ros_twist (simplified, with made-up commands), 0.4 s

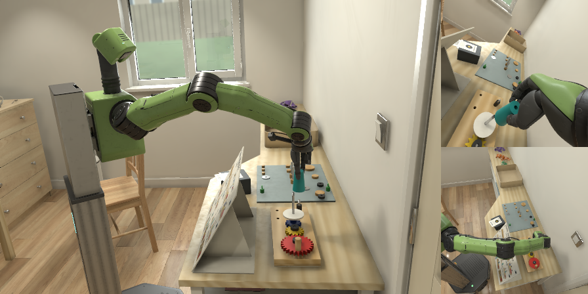R 520 -484 235, 1 1 -100, 72 69 1, 24, tips 14 28 124, 24 66 125, 6 67 125, -10 43 55. Base. Camera -209 -1402 737, 41 85 -32, 89 -46 -6

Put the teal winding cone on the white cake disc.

twist: {linear: {x: -0.016, y: 0.012, z: -0.003}, angular: {x: -0.02, y: 0.01, z: 0.19}}
gripper: {position: 0.009}
thumb: {thumb_x: 0.000, thumb_y: 0.000, thumb_z: 0.000}
index: {index_x: 0.000, index_y: 0.000, index_z: 0.000}
middle: {middle_x: 0.000, middle_y: 0.000, middle_z: 0.000}
ring: {ring_x: 0.000, ring_y: 0.000, ring_z: 0.000}
cmd_vel: {linear: {x: 0.000, y: 0.000}, angular: {z: 0.000}}
